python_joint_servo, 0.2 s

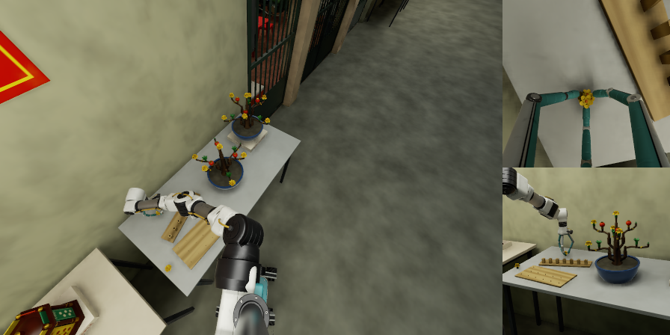R joints 53 26 -56 39 58 -74 -99, 665 -404 25, 0 0 -100, -28 96 0, 31, tips 0 -22 198, 19 11 199, -19 11 199. Torso joints 525. Base. Head -83 58. Camera -15 -78 1256, 6 -53 -85, -99 -12 0
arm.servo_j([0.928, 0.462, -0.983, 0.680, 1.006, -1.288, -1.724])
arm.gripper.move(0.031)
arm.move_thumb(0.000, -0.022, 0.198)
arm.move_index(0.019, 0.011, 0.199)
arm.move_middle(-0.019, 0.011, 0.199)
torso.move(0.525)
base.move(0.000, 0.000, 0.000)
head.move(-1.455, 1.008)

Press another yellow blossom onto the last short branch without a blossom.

arm.servo_j([0.923, 0.468, -0.981, 0.695, 1.004, -1.292, -1.718])
arm.gripper.move(0.016)
arm.move_thumb(0.000, -0.015, 0.197)
arm.move_index(0.009, 0.006, 0.196)
arm.move_middle(-0.009, 0.005, 0.196)
head.move(-1.454, 1.008)
